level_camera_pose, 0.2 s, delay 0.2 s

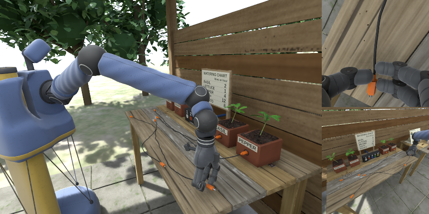R 135 492 557, 0 100 1, 66 -1 76, 3, tips 0 -15 158, 15 8 159, -15 12 160. Base. Camera 524, -2 29 96, 100 7 0
R534623389500600501566499576003t500500500i500500500m500500500 B500500500

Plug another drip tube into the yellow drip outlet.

R537616393500600501560499580000t500502499i500499500m500497499
